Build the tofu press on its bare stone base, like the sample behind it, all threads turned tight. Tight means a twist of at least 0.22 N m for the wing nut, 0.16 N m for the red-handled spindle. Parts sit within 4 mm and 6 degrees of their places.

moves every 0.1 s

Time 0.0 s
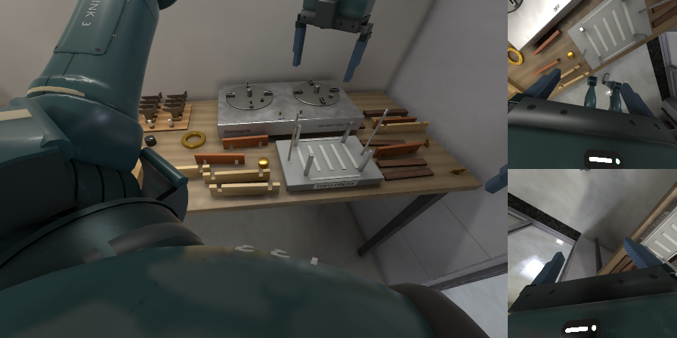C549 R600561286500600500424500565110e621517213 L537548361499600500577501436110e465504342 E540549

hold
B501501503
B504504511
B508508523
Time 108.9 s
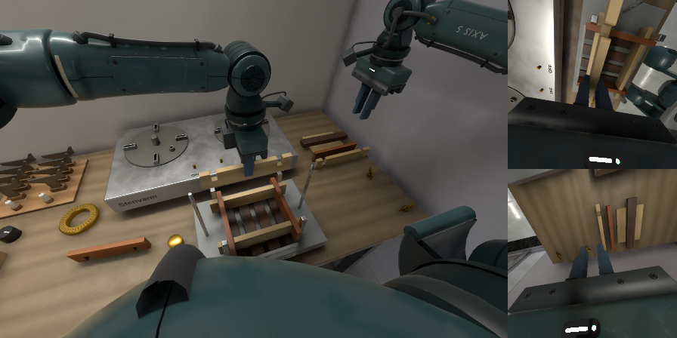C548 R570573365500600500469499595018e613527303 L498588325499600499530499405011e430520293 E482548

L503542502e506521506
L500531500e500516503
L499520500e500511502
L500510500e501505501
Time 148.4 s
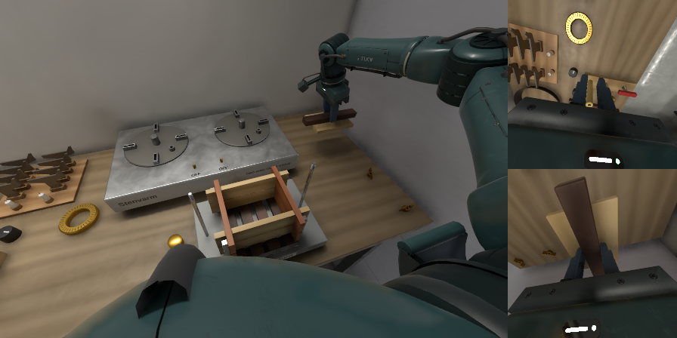C548 R563595395524597508473499596029e584528325 L366574298500600499530499405018e368527224 E482548

R470476461499499500500
R468481458
R468482457
R468483457
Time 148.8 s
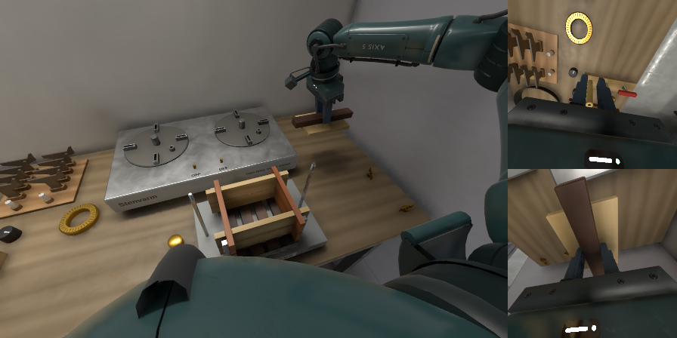C548 R551585378525597508472499596029e590522321 L366574298500600499530499405018e368527224 E482548

R467484458
R466483458e496486498
R467483457
R467483457
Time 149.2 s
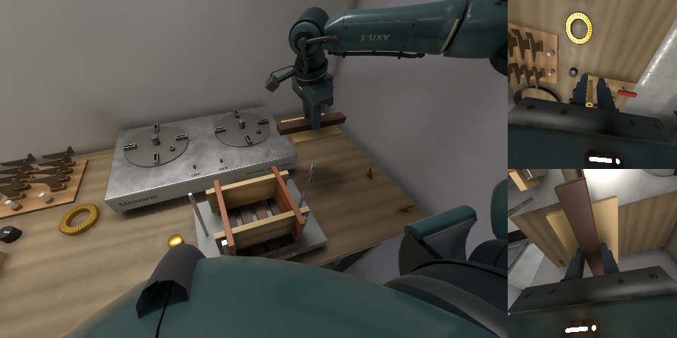C548 R537578360525597508472499596029e589516319 L366574298500600499530499405018e368527224 E482548

R467483457499499500500
R466482458
R467483458
R466483457e478482502
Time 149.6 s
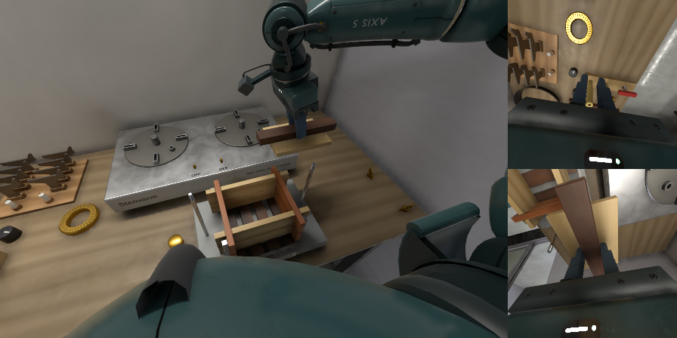C548 R524571342525596508471499596029e583511320 L366574298500600499530499405018e368527224 E482548

R467483457e475480501
R467483457e472481501
R467486458500499500500e470483501
R470498461e469488502
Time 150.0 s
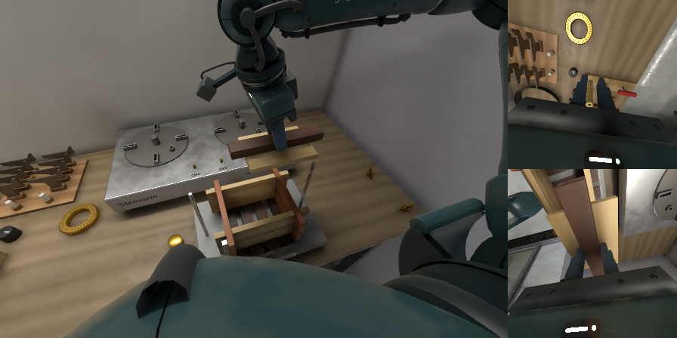C548 R510564324525596509470499595029e572503321 L366574298500600499530499405018e368527224 E482548

R474512467e470495504
R482530477e475506508
R489543487e481515511
R495547494e486520511
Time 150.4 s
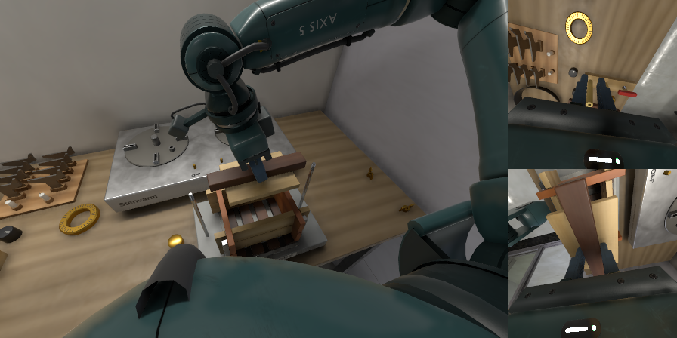C548 R502575313525596508470499595029e560505324 L366574299500600499530499405018e368527224 E482548

R498543498e489518509
R500531500
R500518500
R500508500
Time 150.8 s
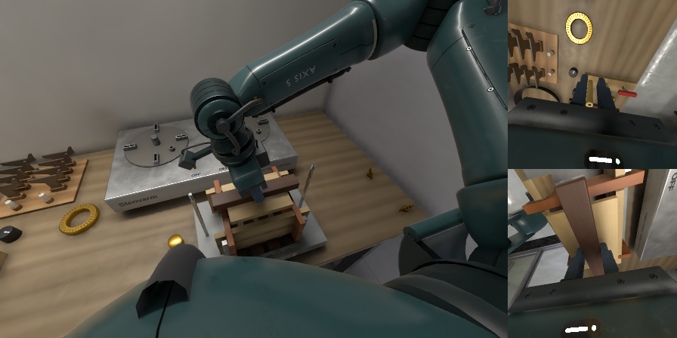C548 R501589313525597508470500595029e557511327 L366574298500600499530499405018e368527224 E482548

R500503500
R500501501
hold
hold
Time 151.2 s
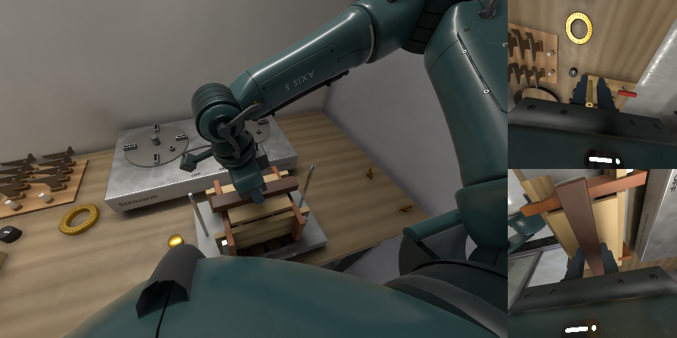C548 R501590313525597508470500595029e557511327 L366574298500600499530499405018e368527224 E482548

hold
R500500500500500501500
R500501500
R500505500
R500508500
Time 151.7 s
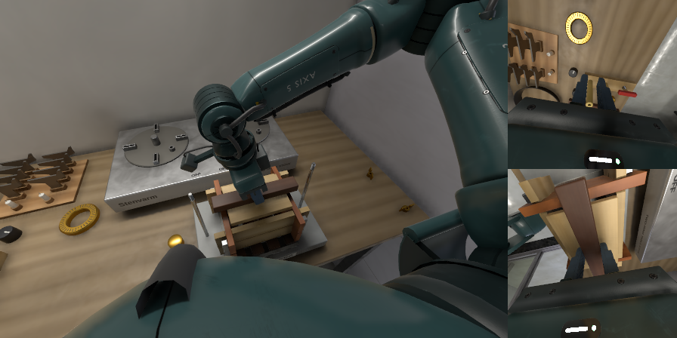C548 R502591313524597508470499595029e557512327 L366574298500600499530499405018e368527224 E482548

R500509500
R500508500
R500505500
R500502500
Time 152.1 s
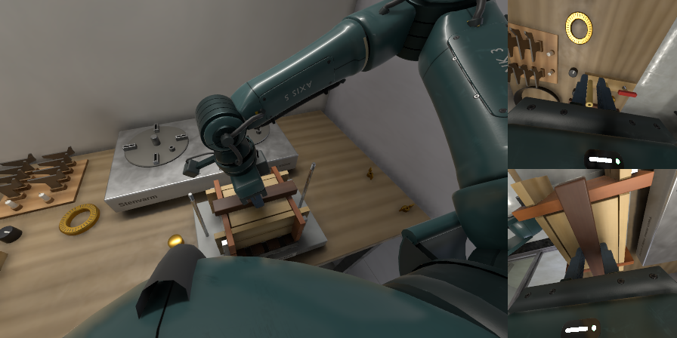C548 R502594313524597508470499595029e556514328 L366574298500600499530499405018e368527224 E482548

hold
hold
R500502500500500500511
hold
hold
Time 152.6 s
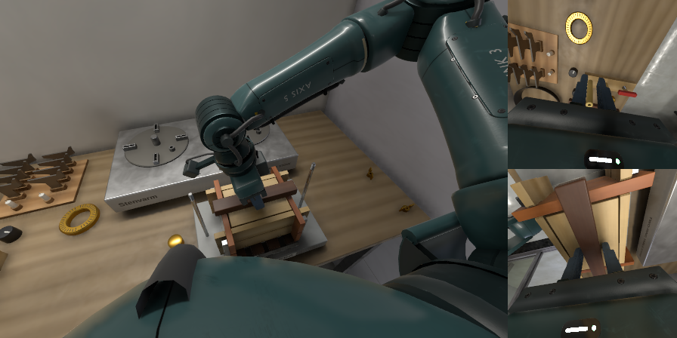C548 R501595313524597508470500595040e556514328 L366574298500600499530499405018e368527224 E482548

hold
R500496500 L498499499500499500519
R500491500 L493497497500498500500
R501481500500501501500 L485493493500496500500
